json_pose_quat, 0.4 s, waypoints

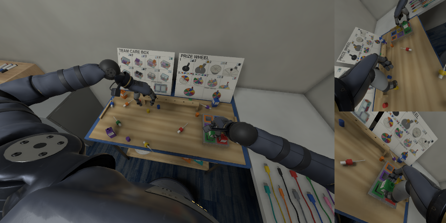R 455 -88 109, 0 -1 -100, 97 26 0, 29, tips 15 25 124, 24 69 125, 6 69 125, -10 43 56, -22 42 51. L 430 280 193, 0 0 -100, -57 82 0, 39, tips 15 -20 124, 24 -74 126, 6 -74 126, -10 -40 66, -22 -39 59. Base. Head 23 53. Camera 119 29 625, 56 24 -79, 39 -92 0
{"right": {"position": [0.455, -0.088, 0.109], "rotation": [0.004, 0.609, 0.793, -0.002], "gripper": 0.029, "thumb": [0.015, 0.025, 0.124], "index": [0.024, 0.069, 0.125], "middle": [0.006, 0.069, 0.125], "ring": [-0.010, 0.043, 0.056], "little": [-0.022, 0.042, 0.051]}, "left": {"position": [0.430, 0.280, 0.193], "rotation": [0.001, -0.299, 0.954, 0.001], "gripper": 0.039, "thumb": [0.015, -0.020, 0.124], "index": [0.024, -0.074, 0.126], "middle": [0.006, -0.074, 0.126], "ring": [-0.010, -0.040, 0.066], "little": [-0.022, -0.039, 0.059]}, "base": [0.000, 0.000, 0.000], "head": [0.400, 0.917]}

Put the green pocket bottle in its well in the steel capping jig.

{"right": {"position": [0.454, -0.088, 0.087], "rotation": [0.005, 0.615, 0.789, 0.006], "gripper": 0.014, "thumb": [0.016, 0.042, 0.120], "index": [0.023, 0.060, 0.123], "middle": [0.005, 0.061, 0.122], "little": [-0.021, 0.042, 0.051]}, "left": {"index": [0.024, -0.075, 0.126], "middle": [0.006, -0.075, 0.126], "ring": [-0.010, -0.040, 0.065], "little": [-0.022, -0.040, 0.059]}}
